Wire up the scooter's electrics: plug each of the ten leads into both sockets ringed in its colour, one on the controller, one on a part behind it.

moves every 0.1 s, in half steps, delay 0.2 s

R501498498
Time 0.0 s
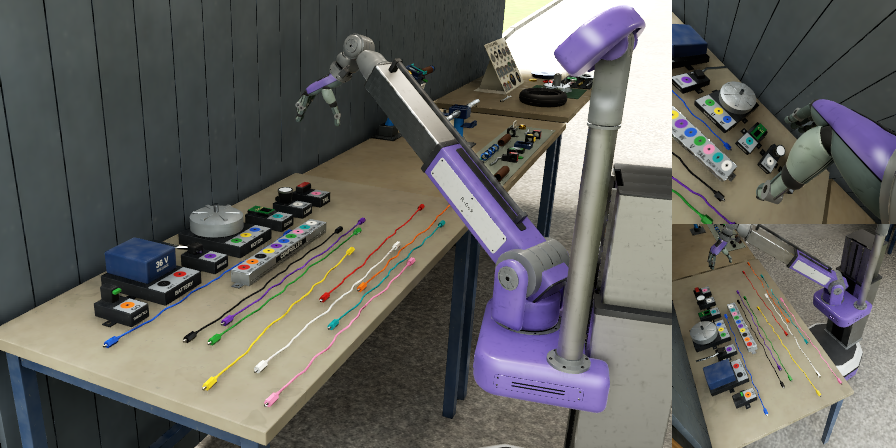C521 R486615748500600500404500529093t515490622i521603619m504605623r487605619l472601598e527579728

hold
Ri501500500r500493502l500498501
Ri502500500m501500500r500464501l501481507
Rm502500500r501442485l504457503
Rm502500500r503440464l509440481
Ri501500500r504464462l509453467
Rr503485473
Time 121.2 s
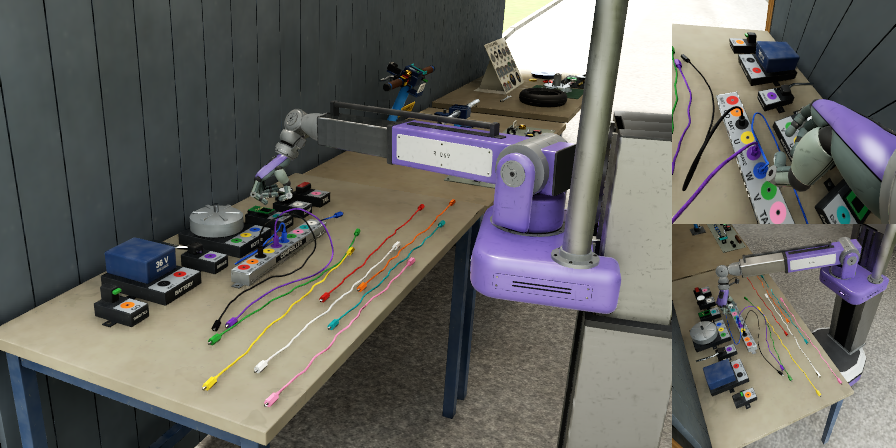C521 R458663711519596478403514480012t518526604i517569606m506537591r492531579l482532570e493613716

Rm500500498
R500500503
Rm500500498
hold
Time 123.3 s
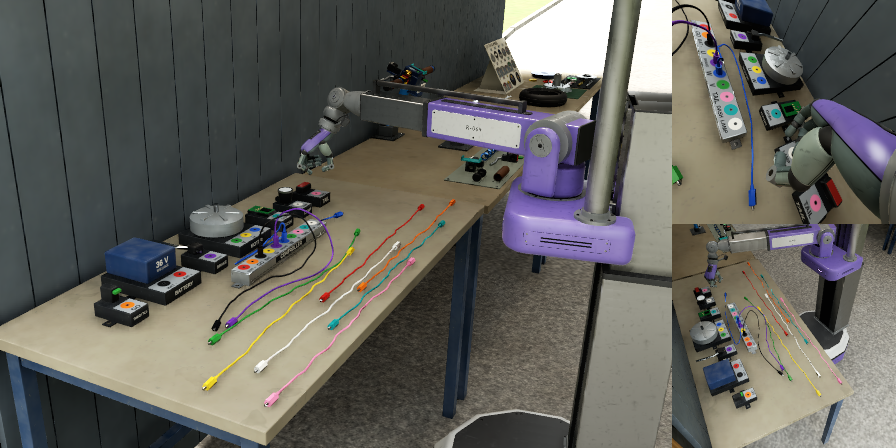C521 R487662773518598490403516480012t518526604i517569606m506536587r492532579l482532570e522608767

B489437499
B489442500
B490447500
B492453500
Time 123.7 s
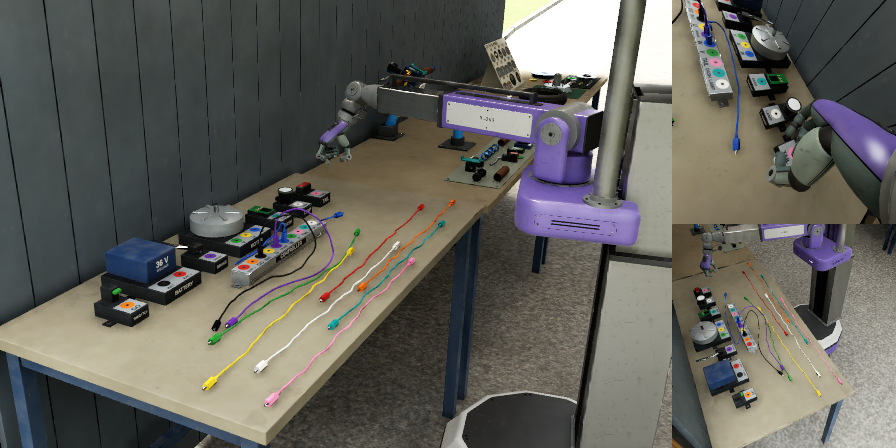C521 R501662799518598490403515480012t518526604i517569606m506536587r492532579l482532570e535608793

B493460500
B494468500
B495476499
B497484499
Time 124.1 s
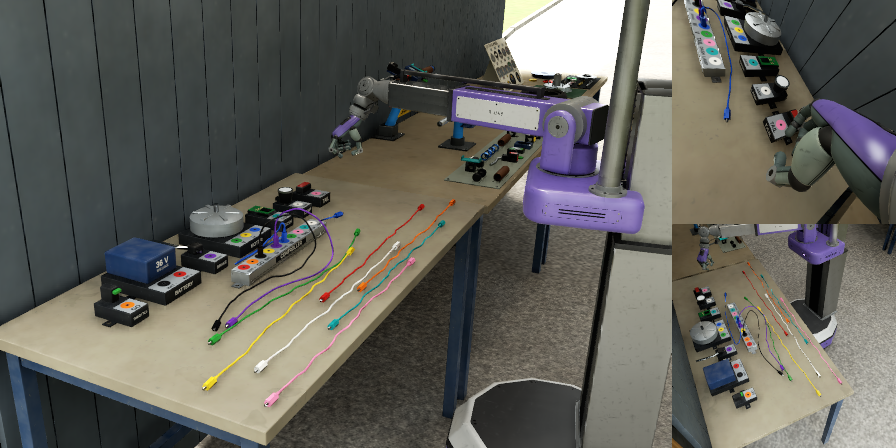C521 R509662816518598490403515480012t518526604i517569606m506536587r492532579l482532570e545608812

hold
hold
hold
hold
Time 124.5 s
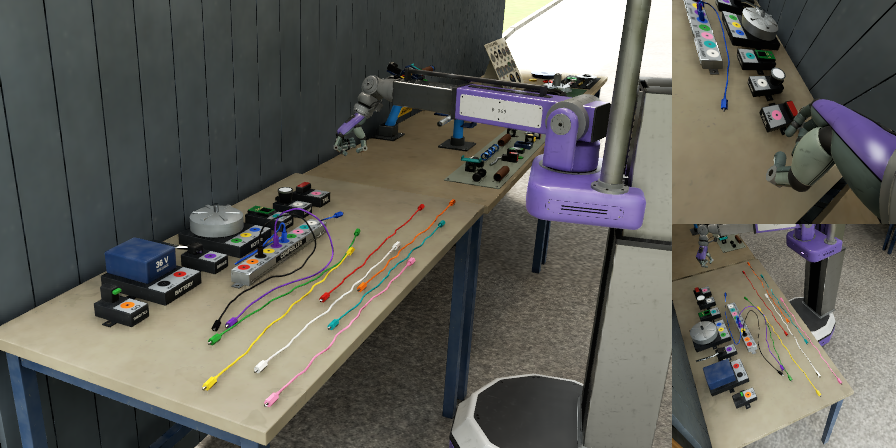C521 R512662821518598490403515480012t518526604i517569606m506536587r492532579l482532570e548608819

hold
R501498498503500500500
R498498496506502502500
R495496494512504501500
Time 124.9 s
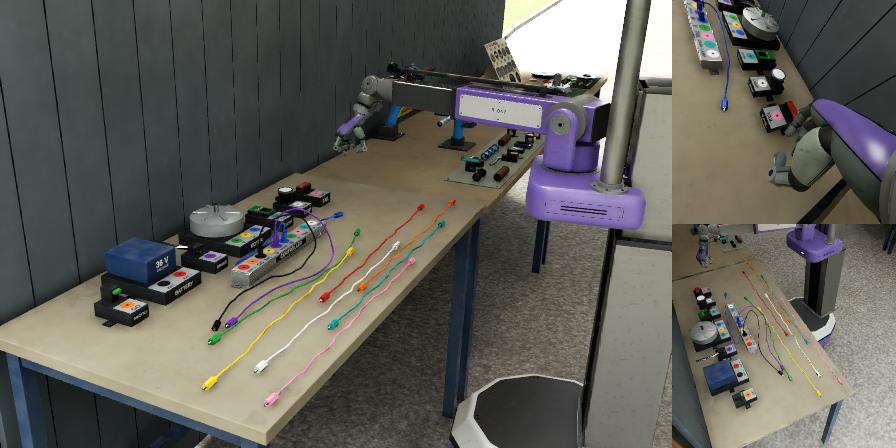C521 R512662821518598490403516480012t518526604i517569606m506536587r492532579l482532570e548608818

R492496491518506503500
R487496487525508504500
R485496483531510506500
R483494479535508510500
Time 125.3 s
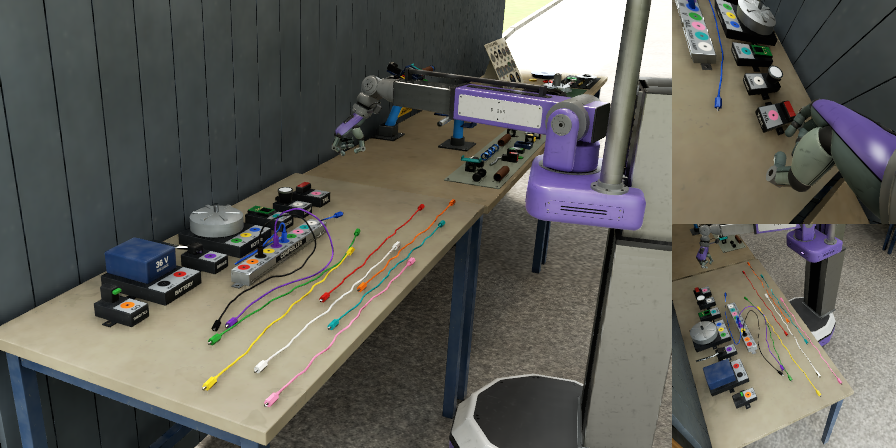C521 R510661820516599499402515485012t518526604i517569606m506536587r492532579l482532570e548607814

R480496477541506512500
R478498473547504514500
R479498469552500517500
R478496463557492521500
